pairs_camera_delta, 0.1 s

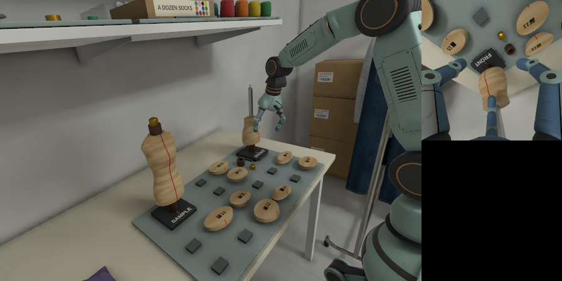R 230 -66 946, -7 81 59, -94 -25 22, 93, tips 0 -55 147, 47 27 147, -47 27 147. Base. Camera 569, -10 -90 -41

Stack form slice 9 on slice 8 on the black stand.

position x=-20 y=+38 z=-29 rotation rx=-1.0 ry=-7.1 rz=-10.9 grip=-6 thumb thumb_x=+0 thumb_y=+2 thumb_z=+0 index index_x=-3 index_y=-1 index_z=+0 middle middle_x=+2 middle_y=-1 middle_z=+0 | base forward=+0 left=+0 turn_left=+0.0
